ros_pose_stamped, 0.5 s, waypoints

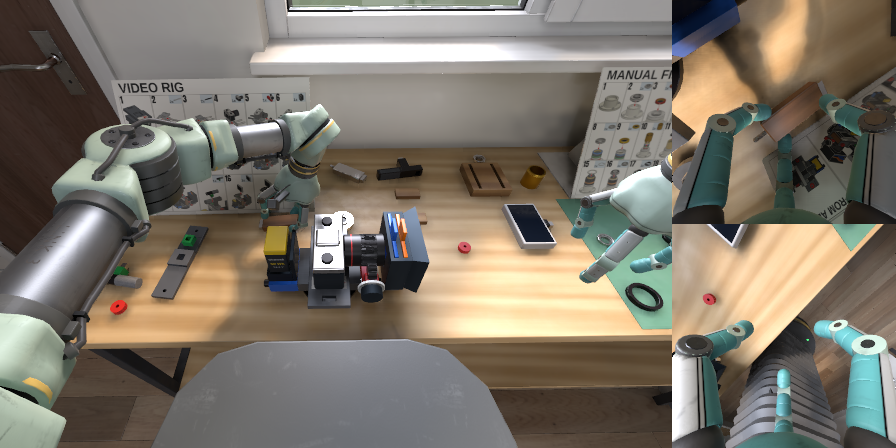R 356 -399 191, -1 0 -100, -98 -17 1, 78, tips 0 -47 147, 41 23 147, -41 24 146. L 582 98 30, -1 30 -95, -1 95 30, 53, tips 0 52 147, 23 -12 147, -22 -12 147. Base. Head -1 49. Camera 104 -5 567, 65 -1 -76, -2 -100 0
right_pose: {position: {x: 0.3556, y: -0.3988, z: 0.1907}, orientation: {x: 0.766, y: -0.643, z: -0.004, w: 0.003}}
right_gripper: {position: 0.0781}
right_thumb: {thumb_x: 0.0000, thumb_y: -0.0470, thumb_z: 0.1467}
right_index: {index_x: 0.0405, index_y: 0.0233, index_z: 0.1466}
right_middle: {middle_x: -0.0410, middle_y: 0.0237, middle_z: 0.1464}
left_pose: {position: {x: 0.5823, y: 0.0981, z: 0.0298}, orientation: {x: 0.004, y: -0.989, z: -0.151, w: 0.002}}
left_gripper: {position: 0.0529}
left_thumb: {thumb_x: 0.0000, thumb_y: 0.0523, thumb_z: 0.1469}
left_index: {index_x: 0.0228, index_y: -0.0121, index_z: 0.1474}
left_middle: {middle_x: -0.0223, middle_y: -0.0116, middle_z: 0.1468}
base: {forward: 0.0000, left: 0.0000, turn_left: 0.000}
head: {pan: -0.018, tilt: 0.860}

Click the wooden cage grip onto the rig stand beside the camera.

right_pose: {position: {x: 0.3553, y: -0.3980, z: 0.1912}, orientation: {x: 0.766, y: -0.643, z: -0.004, w: 0.003}}
right_gripper: {position: 0.0782}
right_index: {index_x: 0.0414, index_y: 0.0234, index_z: 0.1470}
right_middle: {middle_x: -0.0409, middle_y: 0.0239, middle_z: 0.1470}
left_pose: {position: {x: 0.5816, y: 0.1326, z: 0.1022}, orientation: {x: 0.004, y: -1.000, z: -0.020, w: 0.000}}
left_gripper: {position: 0.0379}
left_thumb: {thumb_x: 0.0000, thumb_y: 0.0526, thumb_z: 0.1464}
left_index: {index_x: 0.0118, index_y: -0.0106, index_z: 0.1441}
left_middle: {middle_x: -0.0101, middle_y: -0.0098, middle_z: 0.1430}
base: {forward: 0.0000, left: -0.0001, turn_left: 0.000}
